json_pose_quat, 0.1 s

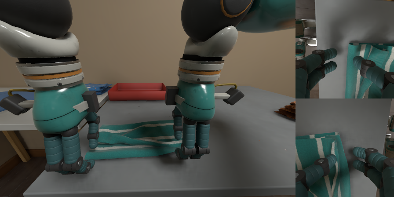R 369 -77 840, 9 1 -100, -100 -4 -9, 25, tips 0 -22 145, 12 20 147, -12 20 147. L 345 122 838, 8 1 -100, 100 5 8, 25, tips 0 22 145, 12 -20 147, -12 -20 146. Base. Head 0 22. Camera 197 0 1016, 93 0 -37, 0 -100 0
{"right": {"position": [0.369, -0.077, 0.840], "rotation": [0.033, -0.722, 0.691, -0.029], "gripper": 0.025, "thumb": [0.000, -0.022, 0.145], "index": [0.012, 0.020, 0.147], "middle": [-0.012, 0.020, 0.147]}, "left": {"position": [0.345, 0.122, 0.838], "rotation": [0.027, 0.688, 0.724, 0.032], "gripper": 0.025, "thumb": [0.000, 0.022, 0.145], "index": [0.012, -0.020, 0.147], "middle": [-0.012, -0.020, 0.146]}, "base": [0.000, 0.000, 0.000], "head": [-0.001, 0.383]}

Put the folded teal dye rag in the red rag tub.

{"right": {"position": [0.359, -0.077, 0.844], "rotation": [0.024, -0.722, 0.691, -0.020], "gripper": 0.024, "index": [0.012, 0.021, 0.147], "middle": [-0.012, 0.021, 0.146]}, "left": {"position": [0.332, 0.122, 0.841], "rotation": [0.018, 0.689, 0.724, 0.023], "gripper": 0.024, "index": [0.012, -0.021, 0.147], "middle": [-0.012, -0.021, 0.147]}}
